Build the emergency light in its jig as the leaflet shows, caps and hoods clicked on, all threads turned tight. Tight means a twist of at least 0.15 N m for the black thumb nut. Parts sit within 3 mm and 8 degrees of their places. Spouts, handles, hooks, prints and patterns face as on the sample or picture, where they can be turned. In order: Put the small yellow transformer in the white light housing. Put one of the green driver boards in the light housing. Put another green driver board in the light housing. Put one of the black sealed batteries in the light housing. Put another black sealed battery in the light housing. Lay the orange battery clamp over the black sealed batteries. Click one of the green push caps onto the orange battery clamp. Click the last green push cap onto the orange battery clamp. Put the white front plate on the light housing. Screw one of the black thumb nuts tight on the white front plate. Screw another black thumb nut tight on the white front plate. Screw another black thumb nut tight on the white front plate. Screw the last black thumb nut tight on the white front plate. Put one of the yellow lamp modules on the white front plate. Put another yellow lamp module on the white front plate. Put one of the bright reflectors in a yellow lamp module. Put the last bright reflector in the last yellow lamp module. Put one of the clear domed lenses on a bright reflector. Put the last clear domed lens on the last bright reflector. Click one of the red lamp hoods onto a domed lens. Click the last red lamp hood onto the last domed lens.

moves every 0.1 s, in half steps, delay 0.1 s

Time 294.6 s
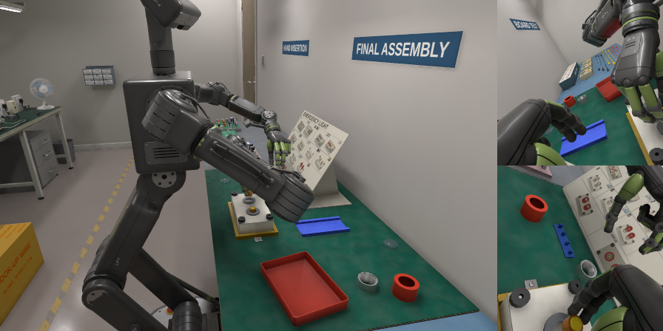C522 R499618485502600504558496582015t515531624i523562626m506561625r490543556l478542551e521580396 L526603515500589454470544585061t515491625i523415626m506416625r490460566l478461560e461549594

R495512496507500494500
R495516496506500496500
R499516497
R499512497
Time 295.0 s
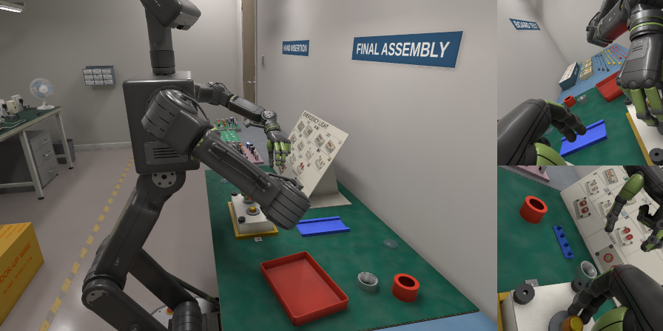C522 R499622485506599508557490581015t515531624i523561626m506561625r490543556l478542551e519582393 L526603515500589454470544585061t515491625i523415626m506416625r490460566l478461560e461549594

R499506497
R499502497
hold
R499502497
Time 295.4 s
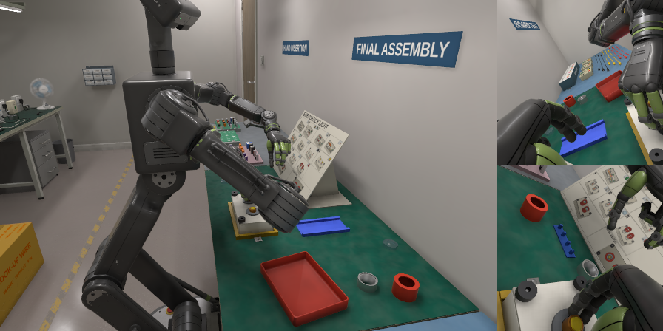C522 R499623485506599508557490581015t514531624i523562626m506561625r490543556l478542551e518582393 L526603515500589454470544585061t515491625i523415626m506416625r490460566l478461560e461549594

Rt501510497i499494498m500496498
Rt500504499i500498499m500499499 L499504497505504498500
R499500497t500499500i500501500m500501500 L501510498509508495500
Rt500497500i500503500m500503500 L503518497513514495500
R499498497t500494500i499505500m500505500 L504526495518516495500
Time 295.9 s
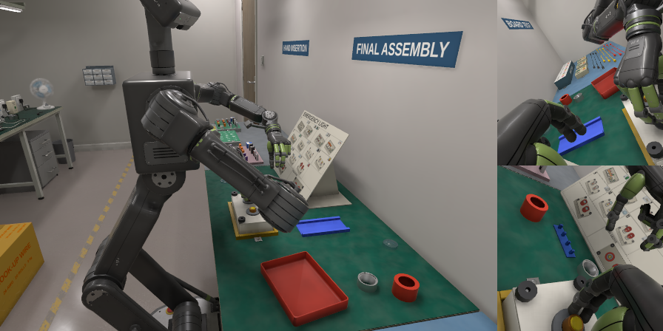C522 R499623485506599508557490581018t514531624i524564626m506563625r490543556l478542551e518582393 L526606515500591460476539589061t515491625i523415626m506416625r490460566l478461560e463549594

Rt500490500i500509500m500509500r500498504l501498502 L502532494520518493500
R499494497t501489500r500499503l501497503 L502536496521522492500
R498480495500498500500t501490501i500504500m501504500r500498507l501498505 L503536497523524492500
R504464491498494499500t501499501r500500504 L504536495523522492500
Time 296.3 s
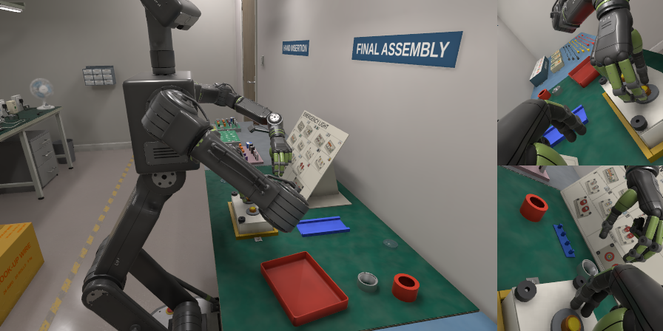C522 R499621485506599508557490582037t515520624i524572626m506571625r490541560l479539554e519582393 L528614515500597474492525596061t515491625i523415626m506416625r490460566l478461560e471550590

R526454481497490501500t500502500i500499499r500500503l500500503 L502538494522522494500e542494479
R549450467497486501500t500504500r500500502 L503536497522522494500
R562460446497484501500i500499500r500500502l500500502e509416413 L504534495521520496500
R564472427497484501500r500500502e489412393 L502532494520518498500
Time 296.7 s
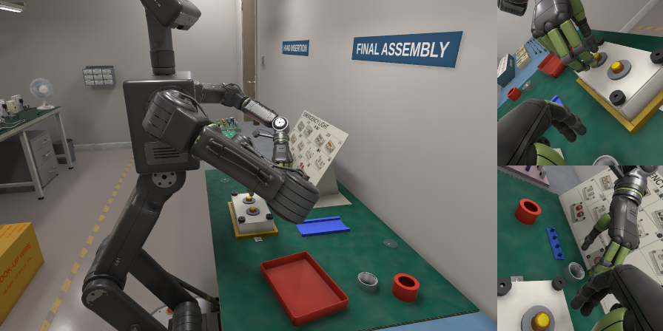C522 R508612478505600506549492587034t515522625i524571625m507571625r490541564l478539557e523569382 L529622516500600490509510599061t515491625i523415626m506416625r490460566l478461560e479549586

R557480413497484501500r500500502l501500502 L500524496516516498500
R545484406497486501500 L499516497512512498500
R534486401497486501500r500499501 L499508497507508499500
R522486398497486503500
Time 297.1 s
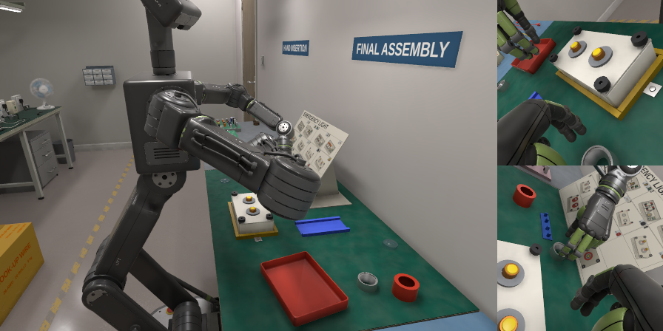C522 R519609458504600505539494592034t515522625i523571626m507571625r490541566l479539559e512553358 L529627515500600500518500598061t515491625i523415626m506416625r490460566l478461560e484549582

R512486396497486503500 L499498502500500500500
R501486396497486501500
R489486395497484501500
R482484396495482502500 L498498499
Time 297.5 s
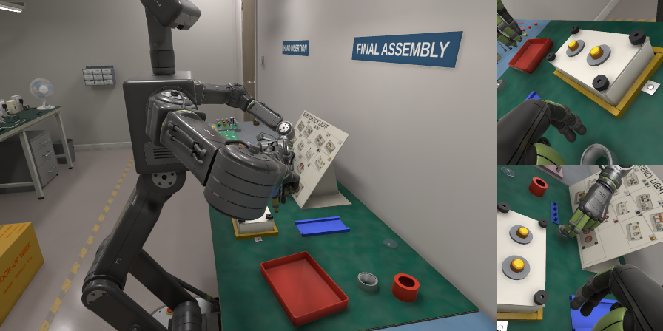C522 R520606436502600504529496595034t515522625i523571626m507571625r490540566l479539559e491542340 L529627515500600500518500598061t515491625i523415626m506416625r490460566l478461560e484549582

R489484399495482502500
R502484400497482503500
R513484405497482503500
R519488415497482503500
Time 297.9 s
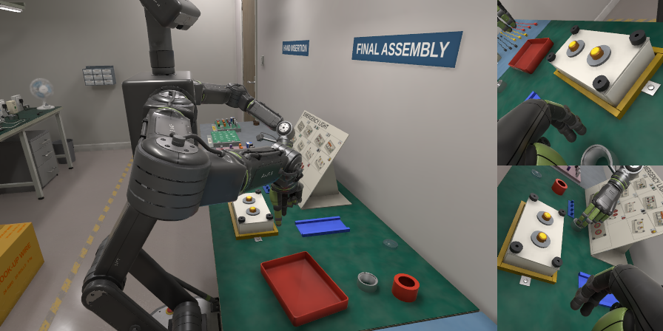C522 R520603415501600502518498598034t515522625i523571626m507571625r490540566l479539559e471537334 L529627515500600500518500598061t515491625i523415626m506416625r490460566l478461560e484549582

R517496431497484503500
R513502449497488503500
R506502472
hold
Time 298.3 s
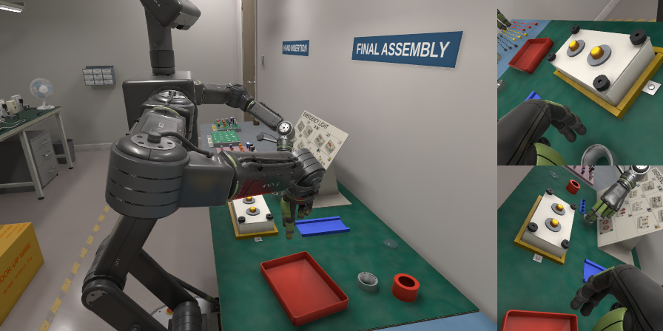C522 R524603403499600500509500600034t515522625i523571626m507571625r490540566l479539559e468536333 L529627515500600500518500598061t515491625i523415626m506416625r490460566l478461560e484550582

hold
hold
L497498501
hold
R498498504 L497498503
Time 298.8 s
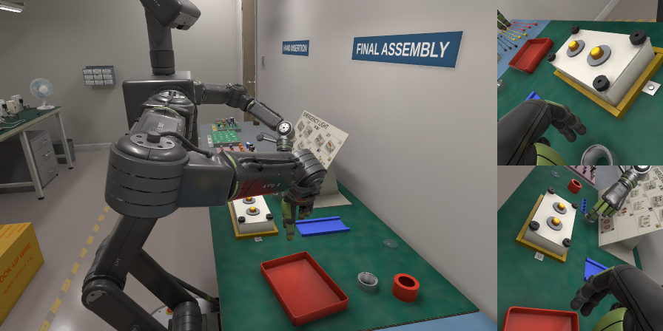C522 R524603403499600500509500600034t515522625i523571626m507571625r490540566l479539559e468536333 L529627515500600500518500598061t515491625i523415626m506416625r490460566l478461560e484549582

hold
R497498503
hold
hold
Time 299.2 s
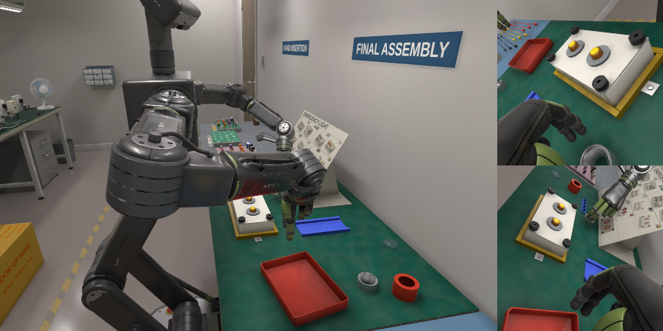C522 R523603403499600500509500600034t515522625i523571626m507571625r490540566l479539559e468536333 L529627515500600500518500598061t515491625i523415626m506416625r490460566l478461560e484549582

L496516498
L496534498
L496538498
L498528499
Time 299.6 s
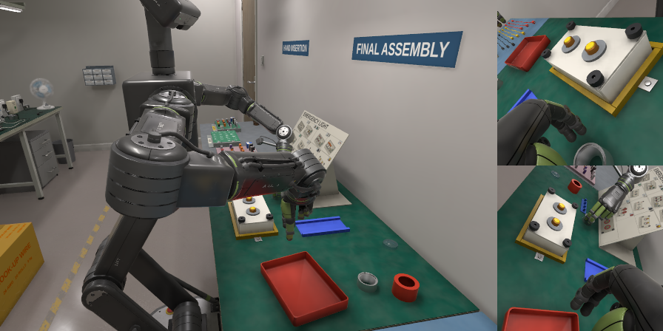C522 R523603403499600500509500600034t515522625i523571626m507571625r490540566l479539559e468536333 L529633515500600500518500598061t515491625i523415626m506416625r490460566l478461560e485553581

L497516501
hold
hold
hold
Rt500489500i500512500m500511500 L499500502t500494500i500504500m500505500
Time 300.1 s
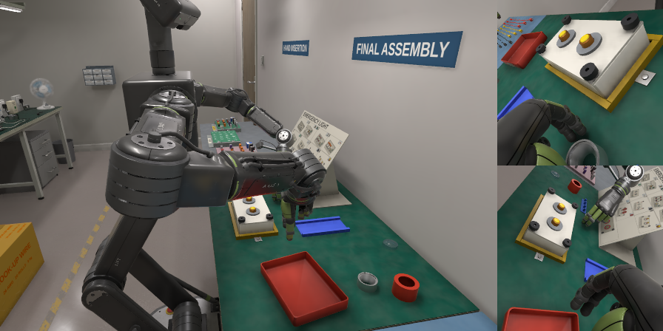C522 R523603403499600500509500600034t515522625i523571626m507571625r490540566l479539559e468536333 L529635515500600500518500598061t515491625i523415626m506416625r490460566l478461560e485554581

Rt500487500i500514500m500513500
Rt500488500 L497500501i500504500m500505500
Lt500496500i500505500m500505500
Lt500496500i500505500m500505500
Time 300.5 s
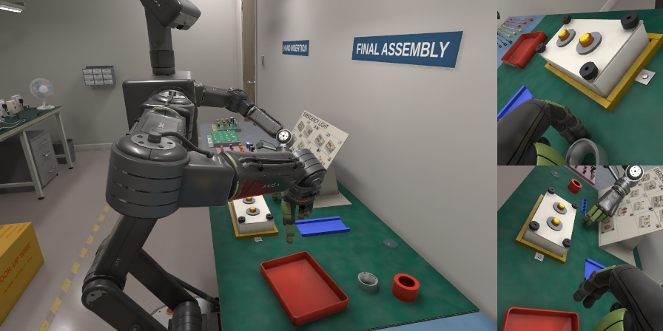C522 R523603403499600500509500600059t515510625i523584626m507584625r490540566l479539559e468536333 L529635515500600500518500598049t515485625i523420626m506422625r490460566l478461560e485554581

Li500505500m500505500
Lt500496500i500505500m500505500
Lt500496500i500506500m500505500
Lt499500500i500506500m500499500
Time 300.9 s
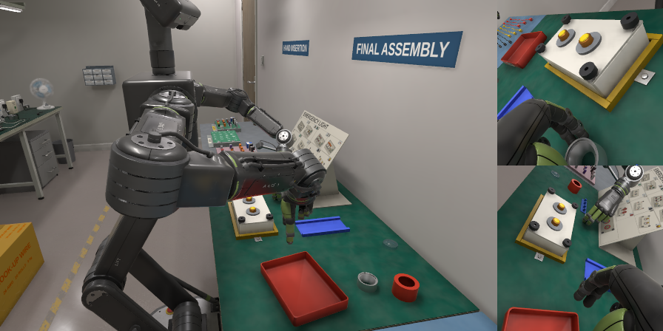C522 R523603403499600500509500600060t515509625i523584626m507584625r490540566l479539559e468536333 L529635515500600500518500598042t515483625i523426626m506426625r490460566l478461560e485554581

L497494501500498500500t500497499i500501499m500501499
L497476501500494500500t500490498i500503499m500503499r500500498l501500498
L496454498500490500500t502485498i499504499m500506499r500500497e492470514
L491432492500480500500t501485498i499506499m500507499l501500497e484456521
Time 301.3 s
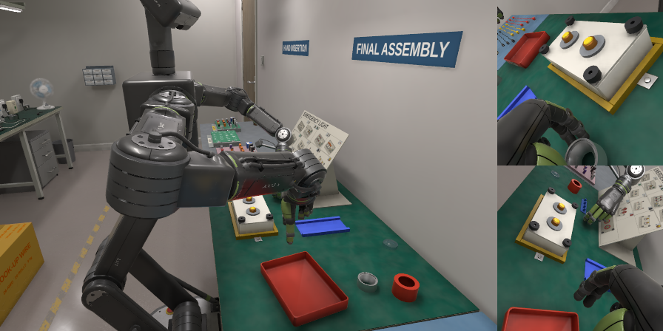C522 R524603403499600500509500600060t515509625i523584626m507584625r490540566l479539559e468536333 L529630515500600500514500599040t515481624i524427625m506426625r490460564l479461558e484551582

L478420480500472500500i499507499m500507498r500500497e476452526
L458424460500468500500m500508498r500500497l501500497e477452523
L442440442500466500500r500500497e488452512
L434464437500466500500r500500497l500500498e498460504
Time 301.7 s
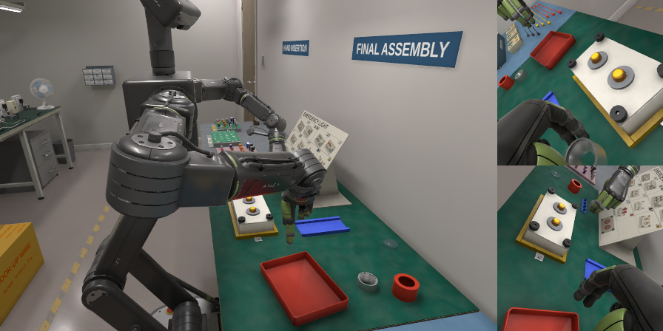C522 R523603403499600500509500600060t515509625i523584626m507584625r490540566l479539559e468536333 L521615507501600500491500600040t515481624i524427625m506427625r490460561l479461555e480541587

L435482435499470502500m500507498r500499497l500500498e508480497
L431492433499470502500e509520493
L430494431499470502500r500499498l500499498e514546488
L439496439498472499500e516556483
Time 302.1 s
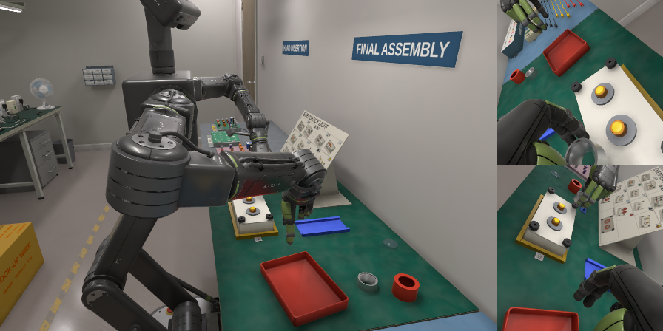C522 R524603403499600500509500600060t515509625i523584626m507584625r490540566l479539559e468536333 L506613492499600500470500595040t515481624i524427625m506427625r490459558l479460553e482543585

L454502454498476499500e516552479
L472506473498482499500r499499499l500499499e511536485
Le504518491
hold
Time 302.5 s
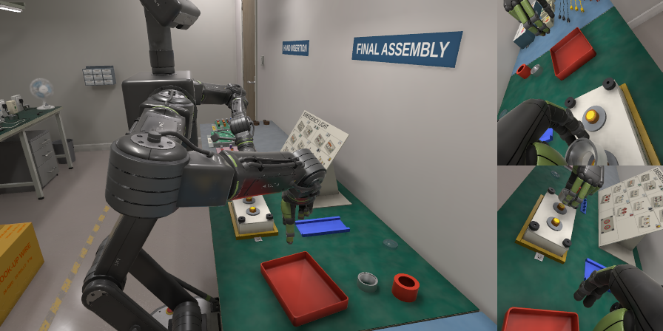C522 R523603403499600500509500600060t515509625i523584626m507584625r490540566l479539559e468536333 L500614485500600499458501591040t515481624i524427625m506427625r490459557l478459552e484551582

Lr500499499l500499499
L497498501
L497498501
L497500501
L498510504501500498500
L500520504499500497500
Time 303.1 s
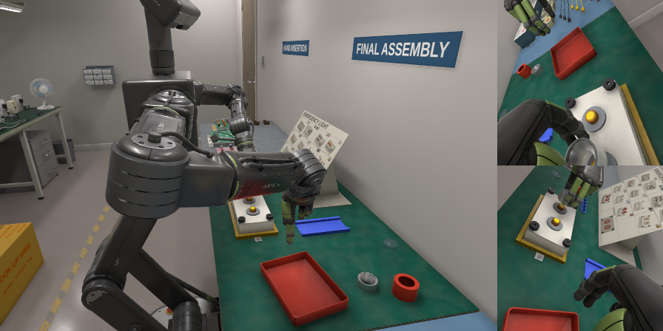C522 R523603403499600500509500600060t515509625i523584626m507584625r490540566l479539559e468536333 L500614485500600499458501591040t515481624i524427625m506427625r490458556l478458551e484552582

L498522504499500497500
L498520504
L497516501
L497514501
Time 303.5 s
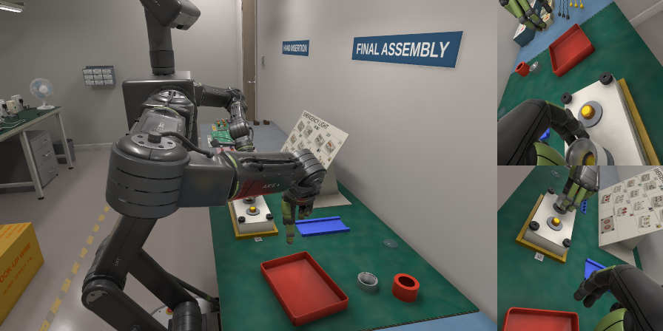C522 R523603403499600500509500600060t515509625i523584626m507584625r490540566l479539559e468536333 L500619485502600499458501591040t515481624i524427625m506427625r490458556l478458551e483555582

L499512502
L499510502
hold
hold
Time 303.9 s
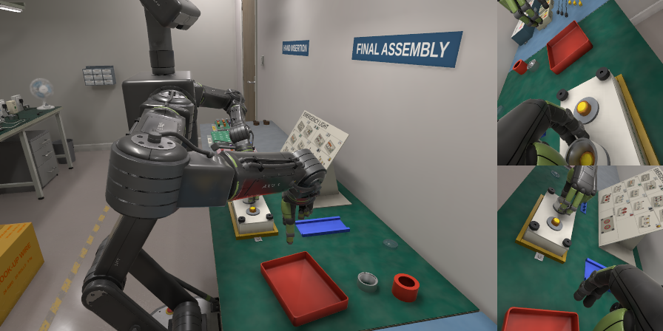C522 R523603403499600500509500600060t515509625i523584626m507584625r490540566l479539559e468536333 L501622485502600499458501591039t515481624i524427625m506427625r490458556l478458551e483556582

R499496502 Lt502487498r500499500
R512494498 Lt501494499i500503499m500503499
R528494497500498500500 L497498501t500501500i500499500m500499500r500501500
R548506495 L497496501t499502500i500498500m500498500r500501500
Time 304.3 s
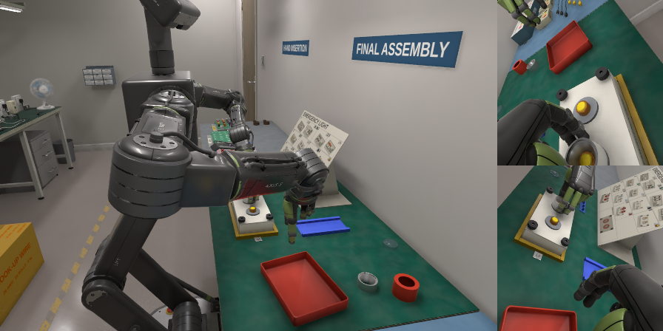C522 R526602403499600500509500600060t515509625i523584626m507584625r490540566l479539559e471537334 L500622485502600499458501591041t516482624i524426625m506426625r490457556l478458551e483556582

R562522492500498500500 Lt500504500i500496500m500496500
R572534490500496500500 Lt500508500i500491500m500491500r500501502l500501502
R579540488501496498500 L499496502t500506500m500493500r500501503l500501503
R582542487501496498500e573512527 L500482504496502500500i500495500r500501507l501502506
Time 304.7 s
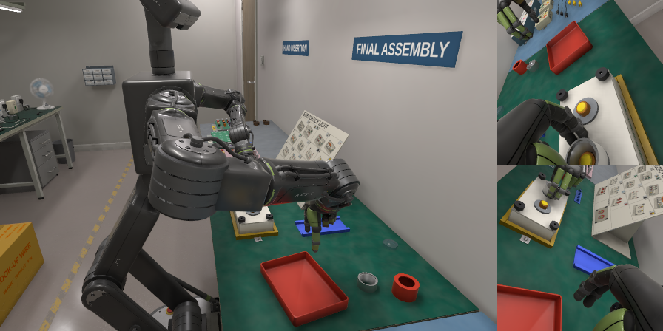C522 R542609400499600500506500600060t515509625i523584626m507584625r490540566l479539559e484540338 L500621485502600499458501591056t515489625i524418625m506418625r490459558l478459552e483556582

R579544488498496499500e573508532 L505464509491504501500r500501506l501501504
R579542488499496497500e571516537 L517448516488504502500l500500503
R577542488499496497500 L528440525485506500500r500500502l500500502
R570538489 L541436531483506499500t500499500r500500502
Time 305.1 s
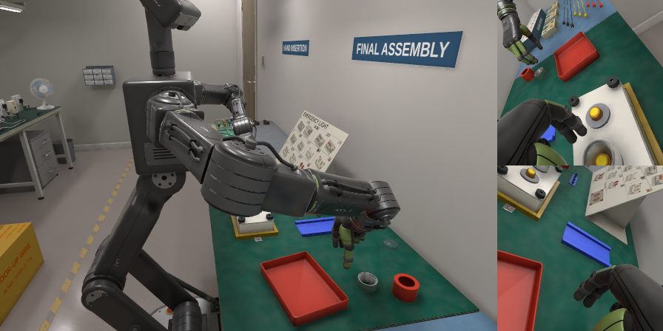C522 R560619397499600500503500600060t515509625i523584626m507584625r490540566l479539559e499543346 L504611488501600491462509592058t515490625i524417625m506417625r490460564l478460557e479546586

R562536492498498499500 L548440536482506501500r500500502
R547530492498498499500 L554442536482506501500l500500501e472458519
R533526495501498498500 L556444537482506501500r500500501e465496520
R520518498501498498500 L553446538482508501500e472514514
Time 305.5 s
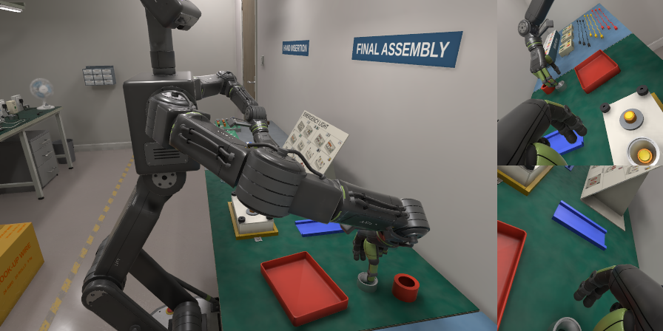C522 R571627396499600500501500600060t515509625i523584626m507584625r490540566l479539559e509549353 L516599495500598478465521591057t515489625i524417625m506417625r490460566l478460559e472538591

R509506499 L552450540481508498500
R500502500 L548466536483506499500l501501501
L535494526485504500500
L520510515489504500500
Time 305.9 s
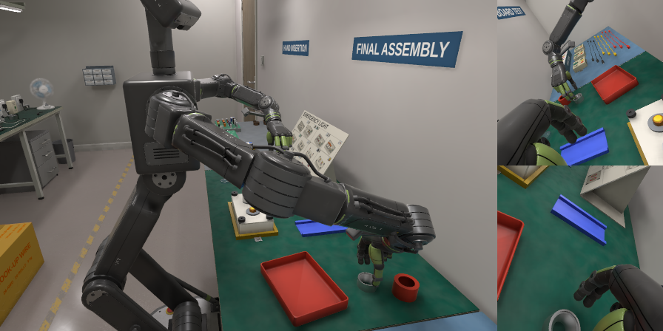C522 R573628396499600500501500600060t515509625i523584626m507584625r490540566l479539559e510550355 L526592502500594466469532590057t515489625i524417625m506417625r490460566l479461559e469542592

hold
hold
L498498499
hold
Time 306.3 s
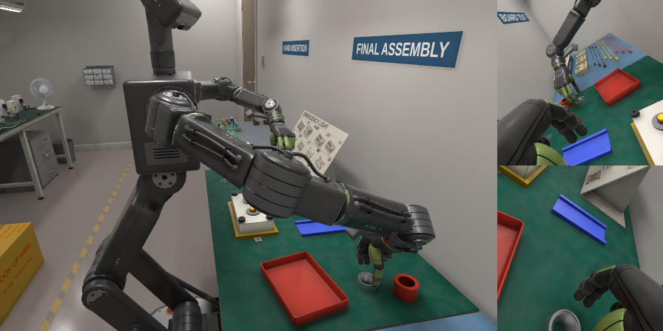C522 R573628396500600500501500600060t515509625i523584626m507584625r490540566l479539559e510550355 L528593503499593464470534589057t515489625i524417625m506417625r490460566l479461560e469544592

hold
R499514502
R498530504
R497534503
R497528501
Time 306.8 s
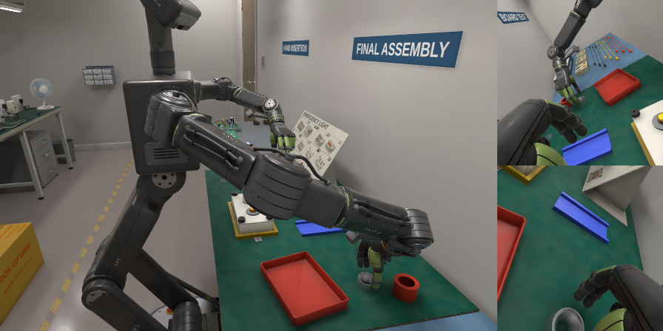C522 R573633396499600500501500600060t515509625i523584626m507584625r490540566l479539559e511553356 L528593503499593464470534589057t515489625i524417625m506417625r490460566l479461560e469544592

R497514501
hold
R498496499498500499500
hold
